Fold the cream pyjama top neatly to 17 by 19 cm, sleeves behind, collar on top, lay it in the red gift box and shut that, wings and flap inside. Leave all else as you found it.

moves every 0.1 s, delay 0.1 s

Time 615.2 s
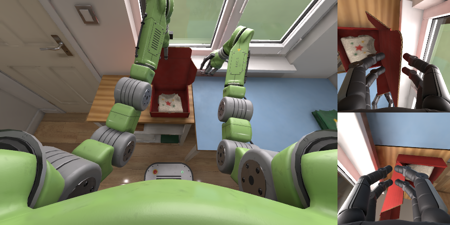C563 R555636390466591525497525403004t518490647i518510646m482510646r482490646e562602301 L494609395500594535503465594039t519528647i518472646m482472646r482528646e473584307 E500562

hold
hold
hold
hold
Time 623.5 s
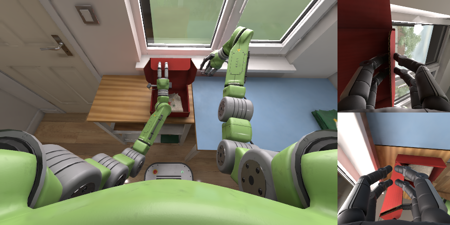C562 R555636390466591525497526403004t518490647i518510646m482510646r482490646e562602302 L494623389500462592503408462000t519504646i518492646m482493646r482505645e461644262 E500562

L500495497483500501500
L500494498483500501500
L500494499484500500500
L500494499485500500500
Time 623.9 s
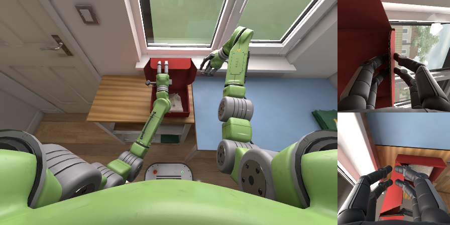C562 R555636390466591525497526403004t518490647i518510646m482510646r482490646e562602302 L494621388500484599503401484000t519504645i518492646m482493646r482505645e460643258 E500562

L501494499486500500500
L501495500489500500500
L501497500493500500500i500532479r500468479
L500498499496500501500
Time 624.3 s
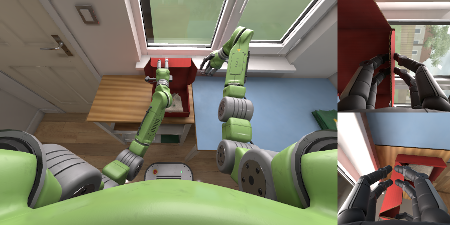C563 R555636390466591525497526403004t518490647i518510646m482510646r482490646e563602302 L494619388500503600502400503000t519504646i518492646m482493646r482505645e460639259 E500562

hold
L499500499500500500500
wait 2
Lt500484491i500526485m500526485r500475485
Lt500494497i500509496m500509496r500491496
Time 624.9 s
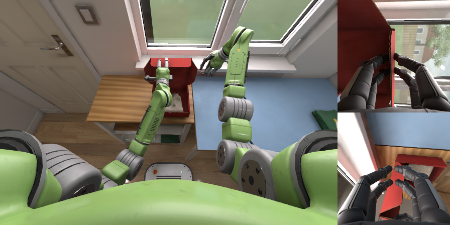C563 R555636390466591525497526403004t518490647i518510646m482510646r482490646e562602302 L494619388500505600503400505000t519505646i518491646m482492647r482506646e460638259 E500562

Lt500501500i500499500m500499500r500501500
Lt500501500i500499500m500499500
Lt500501500i500499500m500499500r500501500
Lt500501500i500498500m500498500r500501500
Lt500506500i500495500m500495500r500505500
Lt500514500i500489500m500490500r500512500
Lt500521499i500485500m500485499r500519499
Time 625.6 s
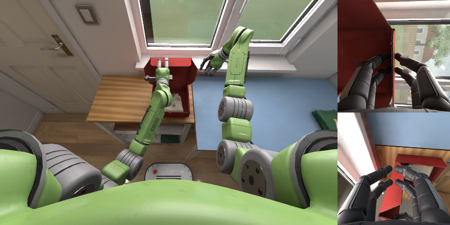C563 R555636390466591525497526403004t518490647i518510646m482510646r482490646e562602302 L494619388500505600503400505006t519509646i518488646m482489647r482510646e460638259 E500562

Lt500519500i500482500m500483500r500525499
Lt500513500i500484500m500484500
Li500491500r500508500
Lr500500501
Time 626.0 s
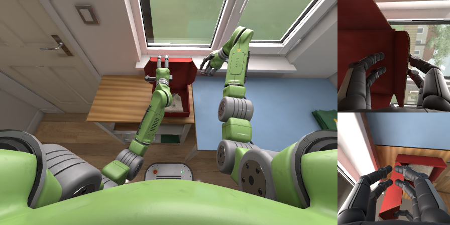C563 R555636390466591525497526403004t518490647i518510646m482510646r482490646e562602302 L494620388500505600503400505047t519532646i518469647m482471647r482535646e460638259 E500562

hold
hold
hold
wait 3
L500498499499500500500
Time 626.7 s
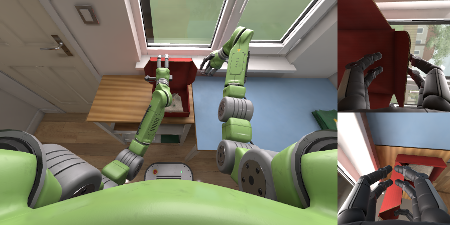C563 R555636390466591525497526403004t518490647i518510646m482510646r482490646e562602302 L494619388500505600503400505053t519534646i518466646m482466647r482535647e460638259 E500562

L499497499
L499496499498500499500
L499495499497500499500
L499494498496500500500
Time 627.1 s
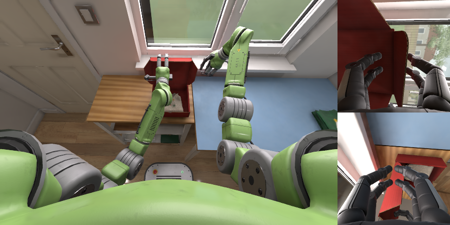C563 R555636390466591525497526403004t518490647i518510646m482510646r482490646e562602302 L494618388500507600502400507053t519534646i518466646m482466647r482535647e461637259 E500562

L499495497495500500500
L498494497494500499500
L498493497493500499500
L499493496493500500500
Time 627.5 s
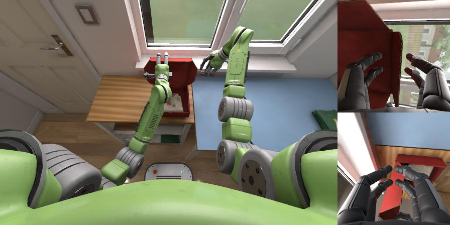C563 R555636390466591525497526403004t518490647i518510646m482510646r482490646e562602302 L494616387500515599502401515053t519534646i518466646m482466647r482535647e461636261 E500562

L499493494492500500500
L499493492492500500500
L499494491492500500500
L498495490492500500500
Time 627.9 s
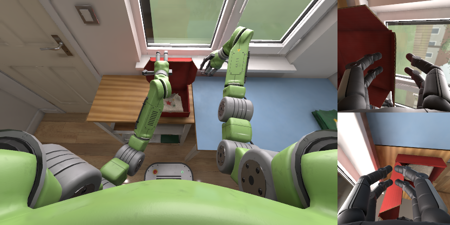C563 R555636390466591525497526403004t518490647i518510646m482510646r482490646e562602302 L494614385500527596502404527053t519534646i518466646m482466647r482535647e462633263 E500562

L498495489492500500500
L497495489491500500500
L496494489492500500500
L496495489493500500500
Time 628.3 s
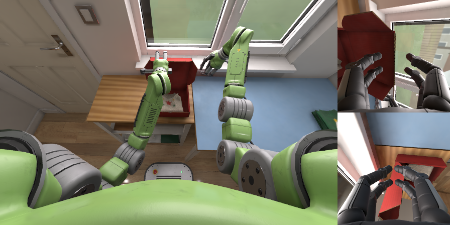C563 R555636390466591525497526403004t518490647i518510646m482510646r482490646e562602302 L493613380501539592502408539053t519534646i518466646m482466647r482535647e463630264 E500562

L496495489493500500500
L496496489493500500500
L496497490494500500500
L496497492496500500500
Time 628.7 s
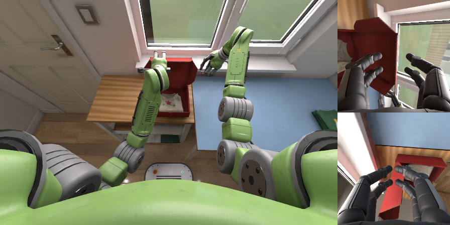C563 R555636390466591525497526403004t518490647i518510646m482510646r482490646e562602302 L492611376501548588502412548053t519534646i518466646m482466647r482535647e463627265 E500562

L496497493497500500500
L497498494497500500500
L498498495
L498499497499499500500
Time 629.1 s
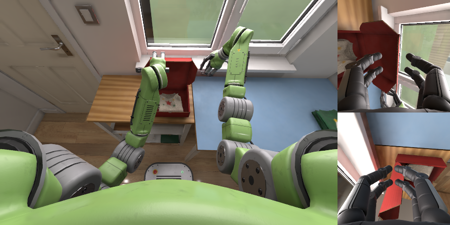C563 R555636390466591525497526403004t518490647i518510646m482510646r482490646e562602302 L490610373501552585502415552053t519534646i518466646m482466647r482535647e463626265 E500562

hold
hold
hold
L497499498499500499500t500495500i500505500m500505500r500495500
L494499497497501499500
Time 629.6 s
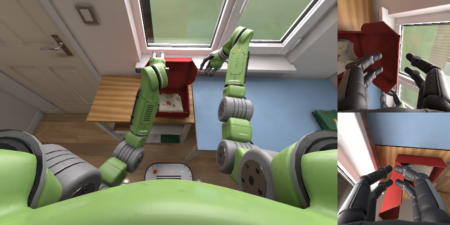C563 R555636390466591525497526403004t518490647i518510646m482510646r482490646e562602302 L490611373500553585502415553053t519534646i518466646m482466647r482535647e463626265 E500562

L491499496496501499500t500495500i500505500m500505500r500495500
L488499496495500498500t500495500i500505500m500505500r500495500
L486500496494500497500t500495500i500505500m500505500r500495500
L483501497493500497500t500496500i500505500m500505500r500495500
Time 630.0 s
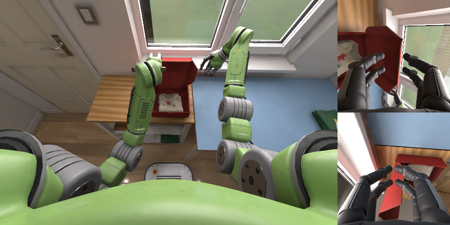C563 R555636390466591525497526403004t518490647i518510646m482510646r482490646e562602302 L486611372502558581500419558039t519527646i518472647m482472647r482528647e462624266 E500562

L481502497491501497500t500496500i500505500m500505500r500495500
L479502497490501497500t500496500i500505500m500505500r500495500
L478502498490501496500t500496500i500505500m500505500r500495500
L479503499490500496500t500496500i500505500m500505500r500495500
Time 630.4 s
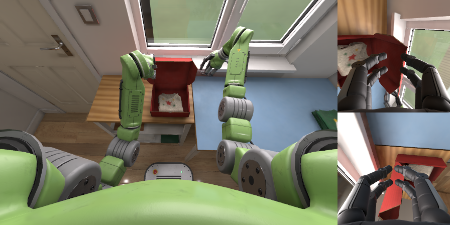C563 R555636390466591525497526403004t518490647i518510646m482510646r482490646e562602302 L478612371506568573497427569028t519522646i518478647m482478647r482522647e460621269 E500562

L479503499490500496500t500496500i500505500m500505500r500495500
L480504499490501496500t500496500i500505500m500505500r500495500
L479506501490502496500t500496500i500505500m500505500r500495500
L478507503491503496500t500496500i500505500m500505500r500495500
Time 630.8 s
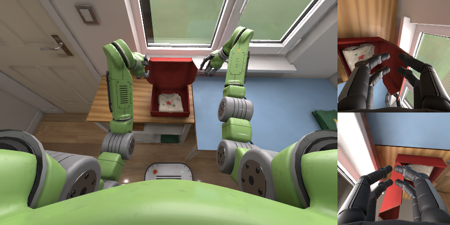C563 R555636390466591525497526403004t518490647i518510646m482510646r482490646e562602302 L470614370511577563494437578018t519517646i518483647m482483647r482517647e456617273 E500562

L477508506491503496500t500496500i500505500m500505500r500495500
L477510508491503496500t500496500i500504500r500496500
L479512510491504496500t500498499i500504498m500505498r500495498
L481514512491504495500t500491496i500515493m500515493r500485493
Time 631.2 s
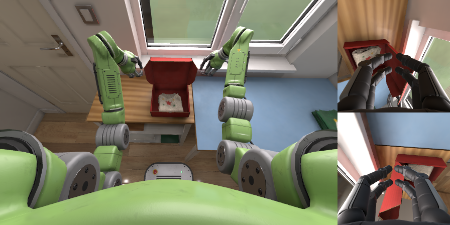C563 R555636390466591525497526403004t518490647i518510646m482510646r482490646e563602302 L460619373520585549495451587007t519512646i518489647m482489647r482511647e451613280 E500562

L485514513491503495500t500499500i500502499m500503499r500497499
L490514514492503496500t500494498i500509497m500509496r500491496
L494514516493504497500t500500501i500499501m500501500r500499500
L497515517494504497500t500502502i500495503m500496502r500503502
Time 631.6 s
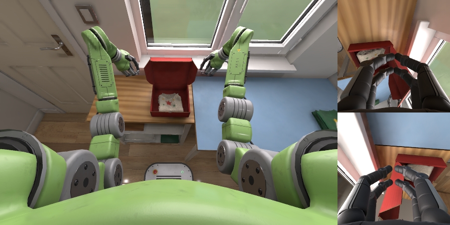C563 R555636390466591525497526403004t518490647i518510646m482510646r482490646e563602301 L455626379529589536497464593000t519508645i518495644m482494645r482506645e446608289 E500562

L498514518495503498500
L499513517496503498500
L499511516497503499500
L499510513497502499500r500501500
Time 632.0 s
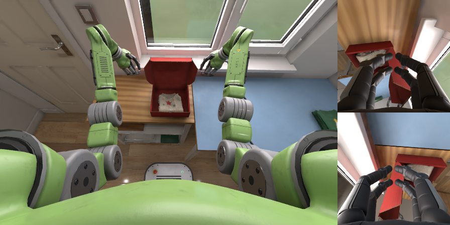C563 R555636390466591525497526403004t518490647i518510646m482510646r482490646e563602301 L454632387533590527501472596004t519510647i518490647m482490647r482509647e444604298 E500562

L500507510498501499500
L500505507499501499500
L500502503
hold
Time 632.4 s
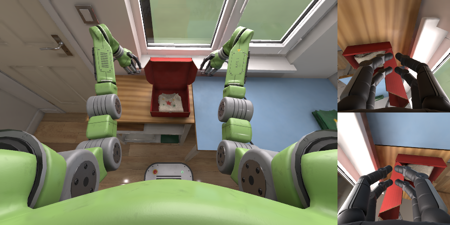C563 R555636390466591525497526403004t518490647i518510646m482510646r482490646e563602301 L454635392535591523503475597004t519511647i518490647m482490647r482510647e443601304 E500562

hold
hold
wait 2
L501499499
hold
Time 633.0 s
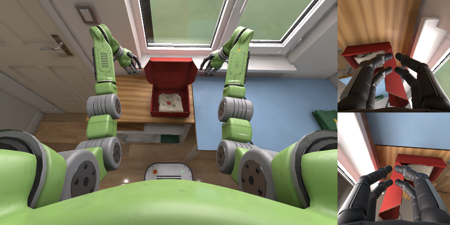C563 R555636390466591525497526403004t518490647i518510646m482510646r482490646e563602301 L454635392535591523503474597004t519511647i518490647m482490647r482510647e443601304 E500562

hold
hold
R498499499 L502499498
R496499499 L504500499
R494499499 L506500499
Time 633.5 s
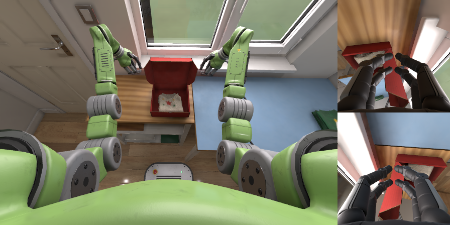C563 R555636390466591525497526403004t518490647i518510646m482510646r482490646e562602301 L455635392535591523503474597004t519511647i518490647m482490647r482510647e443601304 E500562

R493500498 L508499498
R492500498501500499500 L509499498
R490499498 L510499498
R489499498 L511499498
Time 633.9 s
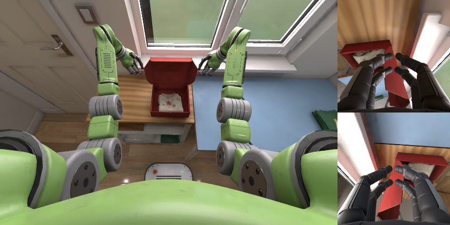C563 R552636390467591525498526403004t518490647i518510646m482510646r482490646e561603301 L458636392535591523503474597004t519511647i518490647m482490647r482510647e445601303 E500562

R490499498 L511499497
R492500497 L510499497500499501500
R492501495 L509500496
R493501491 L507501492
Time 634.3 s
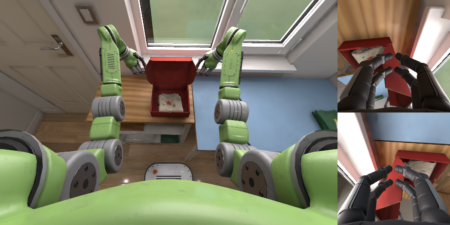C563 R548636389467591526498526404004t518490647i518510646m482510646r482490646e559604300 L462635391534591523502474597004t519511647i518490647m482490647r482510647e447602303 E500562

R495501487e497502491 L505501488e501504497
R495502485 L505501486
R494502486 L505501485
R494503488 L506503486
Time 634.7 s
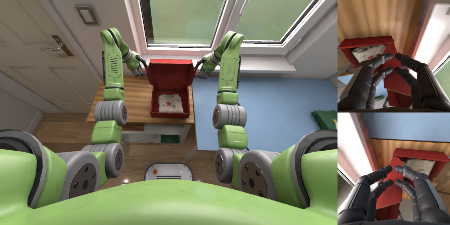C563 R546638385467591526498526404004t518490647i518510646m482510646r482490646e558606295 L465637388534591523502475597004t519511647i518490647m482490647r482510647e448606299 E500562

R494503489m500500501 L506503488
R493503489 L507504488
R493504489 L507503488
R494505489 L506504488
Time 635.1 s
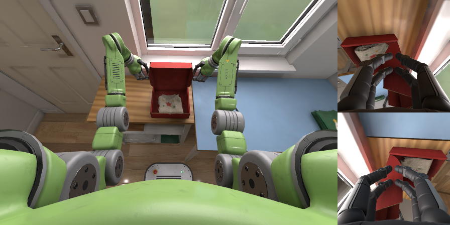C563 R543640380467591526498527404004t518490647i518510646m482509647r482490646e556609292 L467639382534591524502474597004t519511647i518490647m482491646r482510647e450609295 E500562

R495505488m500502500 L505505488
R496505488 L504506488m500498501
R497506488 L503507488
R498507489 L502507488
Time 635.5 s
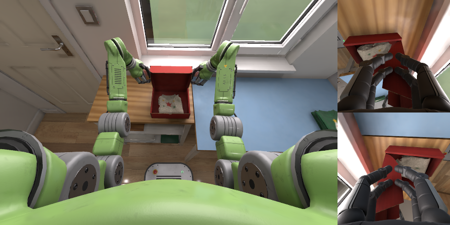C563 R541642376467591526497527404004t518490647i518510646m482510647r482490646e555612287 L469641378534591524502474597004t519511647i518490647m482490647r482510646e451612291 E500562

R498508489r500501500 L502508488m500500499
R499508489m500499500 L501508488
R499508489 L501508488
R499508489 L501508489
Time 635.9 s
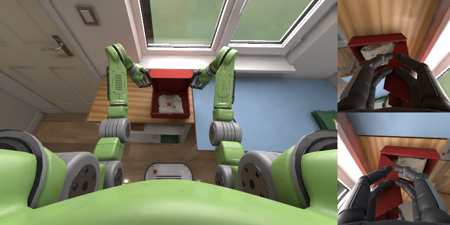C563 R540645372467591526497527404004t518490647i518510646m482510647r482490646e555615283 L470644374534591524502474597004t519511647i518490647m482490646r482510646e451616286 E500562

R500508490 L501509489m500500501
R500509491 L500509490
R500508491 L499508491
R500508492 L499507492
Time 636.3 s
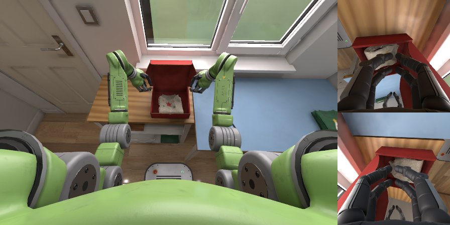C563 R540649368467591526498527404004t518490647i518510646m482510647r482490646e554618279 L470648369534591523502474597004t519511647i518490647m482490647r482510647e451619282 E500562

R500506493 L500507493
R500506494 L500506494
R500505495 L500504495
R500504496 L499504496
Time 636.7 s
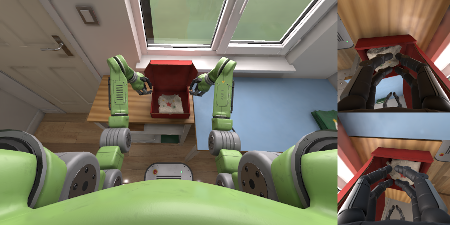C563 R540652365467591526498526404004t518490647i518510646m482510647r482490646e554620276 L470651366534591523502474597004t519511647i518490647m482490647r482510647e451621279 E500562

R500502497 L499503497
L500501498
hold
hold
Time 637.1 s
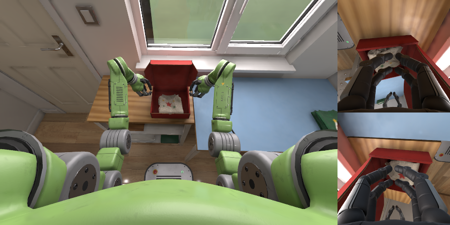C563 R540654364467591526498526404004t518490647i518510646m482510647r482490646e554621275 L470653365534591523502474597004t519511647i518490647m482490647r482510647e451622278 E500562

hold
R501498499t500494500i500506500m500506500r500494500 L499499499t500505500i500495500m500495500r500505500
R502498500t500490500i500511500m500511500r500489500 L497498500t500510500i500490500m500490500r500510500
R504498500 L496498500
R504497500 L496497500i500494500
R504497501 L495497500
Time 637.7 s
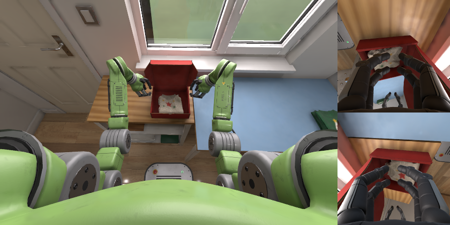C563 R541653364467591526498526404021t518481647i518518646m482518647r482482646e555621275 L469652365534591523502474597020t519519647i518483647m482482647r482518646e451621278 E500562

R505497501 L494497500
R506497500 L494497501
R507496501 L494497501
R507496501 L493496501
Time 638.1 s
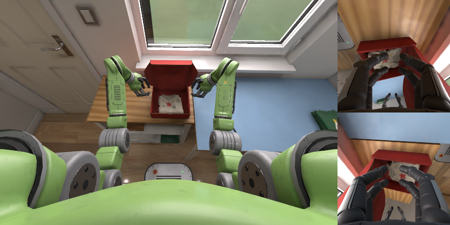C563 R543652365467591526498526404024t518480647i518520646m482520647r482480646e555620276 L466651366534591523502474597024t519520647i518480647m482480647r482520647e450621279 E500562

R507496501 L492496501
R508495502 L492495501
R508495502 L492495502
R508495502 L492495502
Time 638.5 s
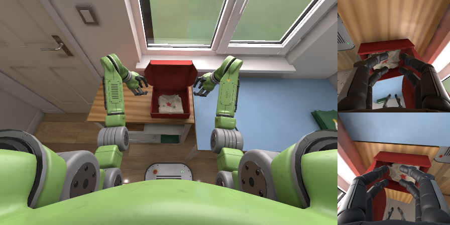C563 R546650366467591526498526404024t518480647i518520646m482520647r482480646e556619277 L463650367534591523502474597024t519520647i518480647m482480647r482520647e449620280 E500562

R508495502 L492496502
R508495503 L493496502
R507495503 L494495502
R506495503500499500500 L495495503500502500500
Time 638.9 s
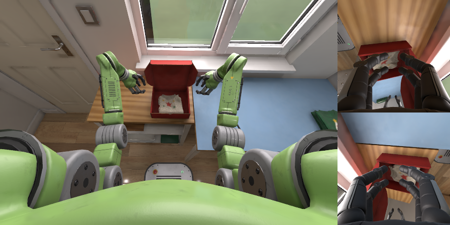C563 R549649367467591526498526404024t518480647i518520646m482520647r482480646e558617279 L460648368534591523502474597024t519520647i518480647m482480647r482520647e447618282 E500562

R505495503500498499500 L496495503500503500500
R504495504500497499500 L496495503500504501500
R503495504499496499500 L496495504500505501500
R504495504499495499500 L496495504500505501500
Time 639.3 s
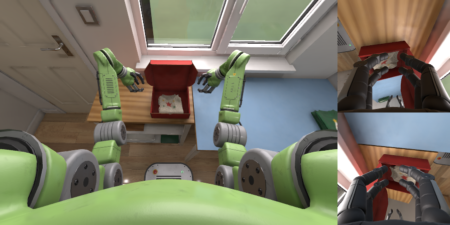C563 R552647369467591524500526403024t518480647i518520646m482520647r482480646e559615282 L458646370535591522506475597024t519520647i518480647m482480647r482520647e446616284 E500562

R504495504500495499500 L496496504499505501500
R503495503500495499500 L497496504499505502500
R503495504499495499500 L497496503500505502500
R504496504499495499500 L497495503500505501500
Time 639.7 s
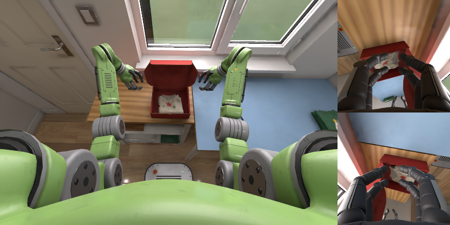C563 R554645371466592521508525404024t518480647i518520646m482520647r482480646e560612286 L456645372535592518514476596024t519520647i518480647m482480647r482520647e446612288 E500562

R504496503500495499500 L497495504499505501500
R503496504500495498500 L497496504499505501500
R502496504499495498500 L497496504500505501500
R502495504499495499500 L497496504500505501500
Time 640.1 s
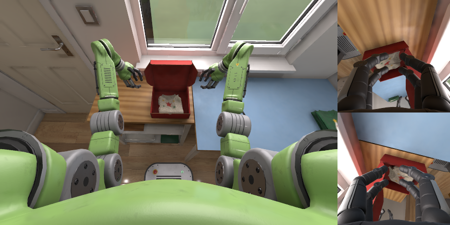C563 R555644373467593517516524404024t518480647i518520646m482520647r482480646e561608290 L455643374534593514522477595024t519520647i518480647m482480647r482520647e445609292 E500562

R502495504500495499500 L498496505500505501500
R503496504500495499500 L498496505500505502500
R502496504499496499500 L498496505500505502500
R502496505499496499500 L499495505500505501500
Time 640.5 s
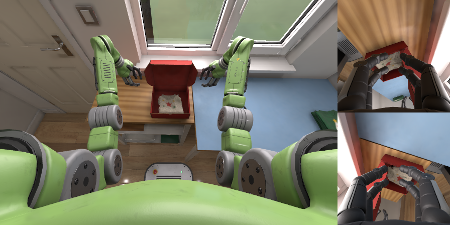C563 R556642375467593514524522406024t518480647i518520646m482520647r482480646e562605294 L454642376534594511530478593024t519520647i518480647m482480647r482520647e444605296 E500562

R501496505500495499500 L499495505499505501500
R501496505500495499500 L499496505499505501500
R501495505500495498500 L499496506500505501500
R501495505499495498500 L499495506500505501500
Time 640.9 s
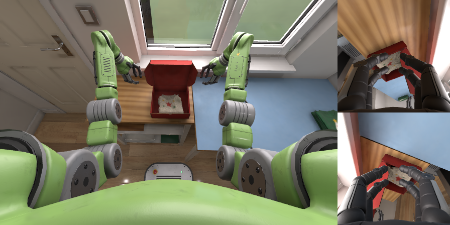C563 R557641378467594510531521407024t518480647i518520646m482520647r482480646e562601298 L453640379533594508537480591024t519520647i518480647m482480647r482520647e444601300 E500562

R500496506499495499500 L499495506500504501500
R500495507500495499500 L500495507500503501500
R500495507500495499500 L501495508500502501500
R499495508 L502494510
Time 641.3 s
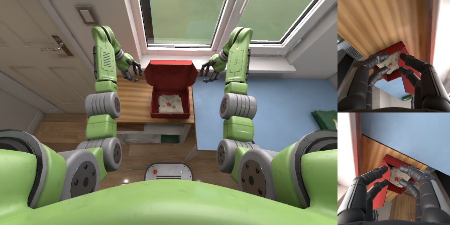C563 R557639381469595507538519410024t518480647i518520646m482520647r482480646e563596302 L453639382532595505543481588024t519520647i518480647m482480647r482520647e444597304 E500562

R499495510 L502494512
R498494512 L503493514
R497493514 L504493515
R496493515 L506493515
